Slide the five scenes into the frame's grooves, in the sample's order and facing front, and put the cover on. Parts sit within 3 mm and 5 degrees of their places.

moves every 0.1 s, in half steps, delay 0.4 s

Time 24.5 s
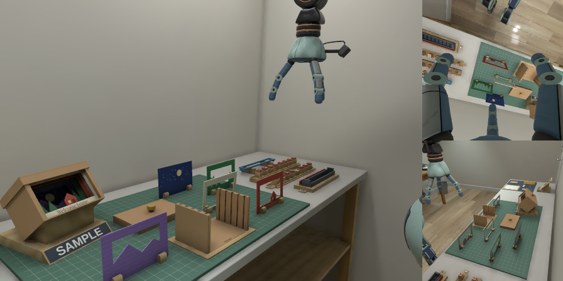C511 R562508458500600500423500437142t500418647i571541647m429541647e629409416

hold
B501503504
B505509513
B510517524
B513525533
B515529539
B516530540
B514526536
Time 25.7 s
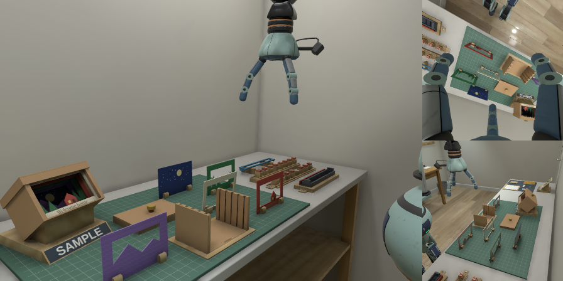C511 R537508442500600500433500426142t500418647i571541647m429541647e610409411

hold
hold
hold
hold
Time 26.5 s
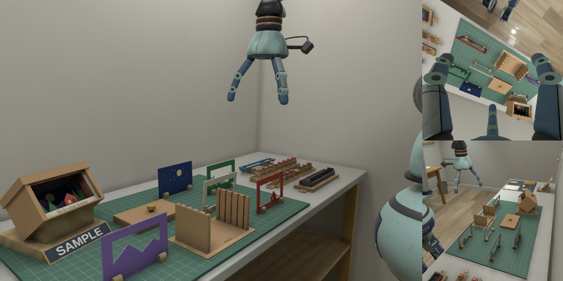C511 R533508439500600500435500424142t500418647i571541647m429541647e607409410

R452526543500526500500t500510499i491495499m509495499
R452526541500532500500t500507499i491495499m509495499
R457524536502534501500t500506500i490495500m510495500
R459522535502536501500t500505500i489494500m511494500
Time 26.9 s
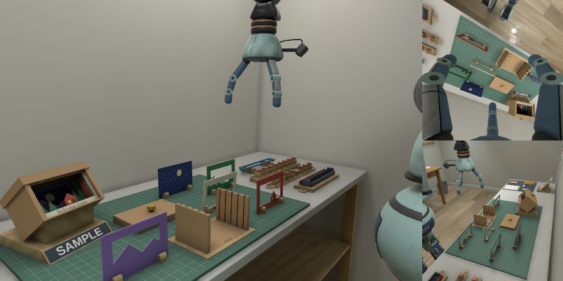C511 R528511443500600500431500428128t500428647i562536647m438536647e601411413

R459522535500536500500t500506500i489494500m511494500
R459524535499536502500t500507500i490494500m510494500
R459524535501536503500t500508500i490494500m510494500
R460522533502536501500t500509500i490494500m510494500
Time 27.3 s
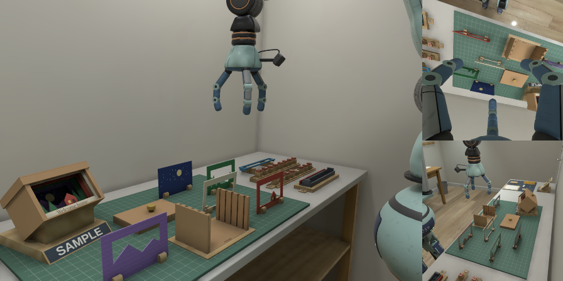C511 R517517452501600500413500451103t500437646i549529647m451529647e589415419

R460522533502536501500t500509500i490494500m510494500
R459522535500536500500t500509500i490494500m510494500
R458522537500536500500t500511500i490494500m510494500
R457524534502536501500t500512500i490494500m510494500
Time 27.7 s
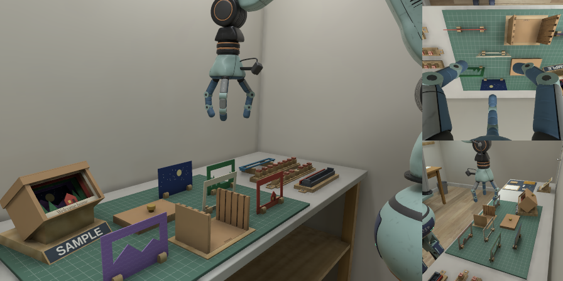C511 R508522459500600500403500477078t500447646i538522647m462522647e579420424

R460524533502536501500t500512500i496497500m504497500
R459522535501536503500t500512500i496498500m504498500
R459522535501536503500t500506500i499499500m501499500
R459526535500536500500t500507497i487492495m513492495
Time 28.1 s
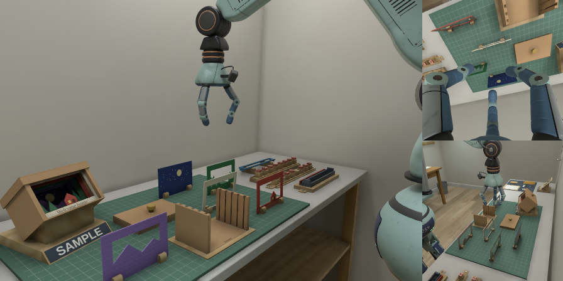C511 R500526466501600500400501501054t500458646i528516647m472516647e569427430

R460528533500536500500t500504500i499499500m501499500
R463528532502536501500t500509498i490495496m510495496
R463530532502536501500t500517494i482490490m518490490
R462536534501536503500t500500501i504503502m496503502
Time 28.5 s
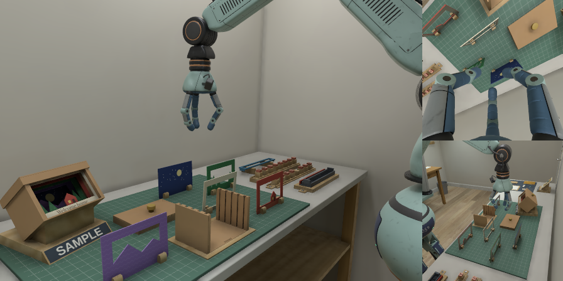C511 R491532474501600500404501528039t500469646i523513646m477513646e561435436

R460544533501534503500
R461560531500524500500
R466572529500514500500
R479564519
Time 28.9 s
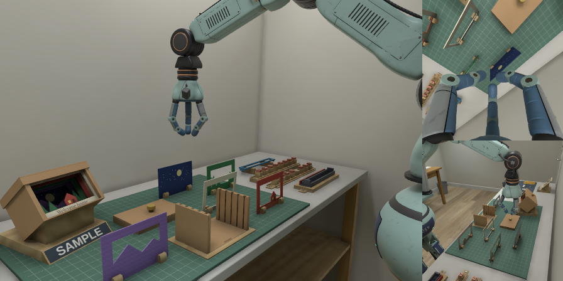C511 R481540482500600500418500557018t500479644i513507643m487507643e553446441

R492542508501502503500
R499520502
hold
hold
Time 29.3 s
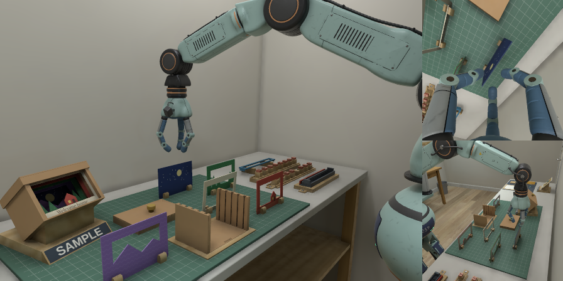C511 R475552487501600499423501564037t500473646i523513647m477513647e546461446

hold
R499504497t500504500i495497500m505497500
R499510497
R498512499t500505500m505497500
R498512499t500504500i495497499m505497499
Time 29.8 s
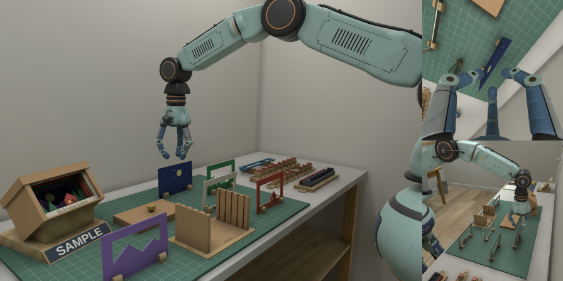C511 R475555487500600500424500565038t500473646i523514647m477514647e545461446

R498514499t500504501i495497500m505497500
R498516499t500504500m505497500
R498520499t500505500i496497500m504497500
R500520500t500506500i495497500m505497500
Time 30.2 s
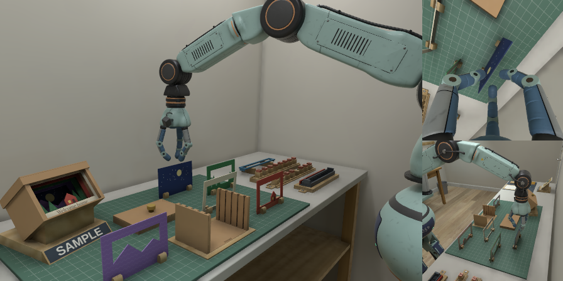C511 R475557487500600500424500564027t500478646i519511647m482511647e545463446

R503516499t500505500i495497500m505497500
R503510499t500505500i495497500m505497500
R503504497t500505500i495497500m505497500
R503500497t500505500i495497500m505497500
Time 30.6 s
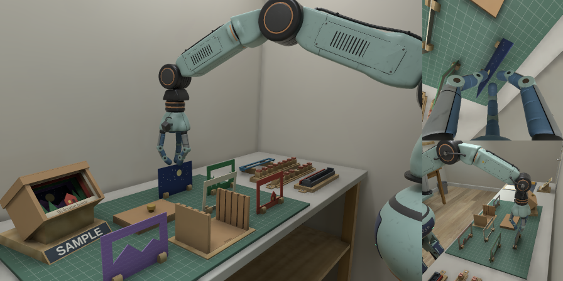C511 R474561486500600500424500564016t500483647i514508647m487507647e544465446

R503500497t500500499i495497500m501499500
Rt500505497i494496496m507496496
Rt500510494i488493491m512492491
R500500500t500514492i484491487m517490487
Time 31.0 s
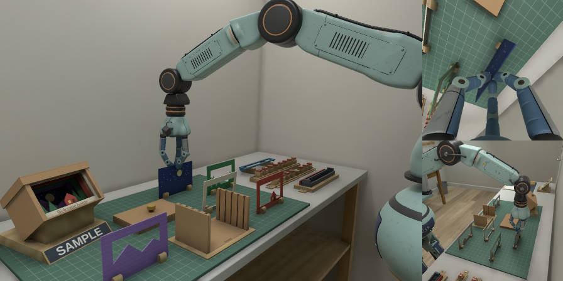C511 R475563486500600500424500564004t500489647i508505647m492505647e544464446

Rt500513493i485491489m516491489
R500496500
R500482500
R501464498
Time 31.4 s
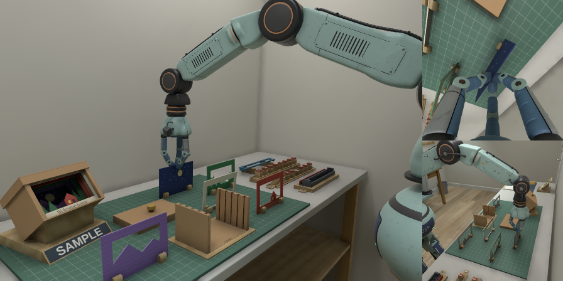C511 R475563486500600500424500564000t500490646i506504646m494503646e544464446

R501438492
R505416483
R513412460
R521422435
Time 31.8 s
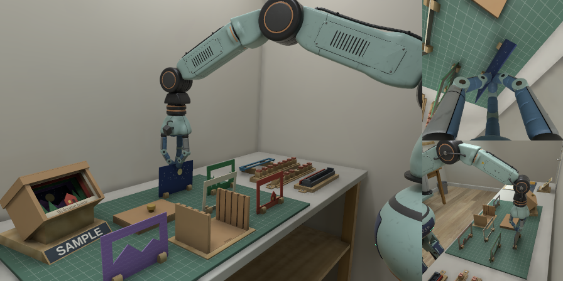C511 R475560486500600500424500564000t500490646i505503646m494503646e545462446

R525440415501500498500
R530460404502500496500
R530478398502500496500
R531488396502500496500
